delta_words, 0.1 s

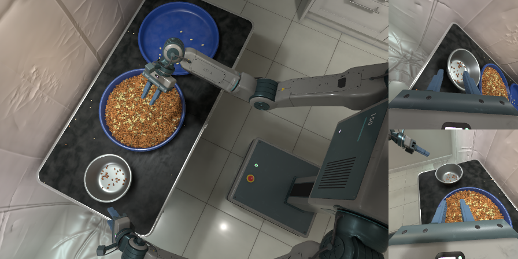R -170 947 336, -49 64 -59, -77 0 64, 30. L -315 1063 -93, -60 65 47, 12 -51 85, 45. Camera 1237, 0 97 22, 100 0 0

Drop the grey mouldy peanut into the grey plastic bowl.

done
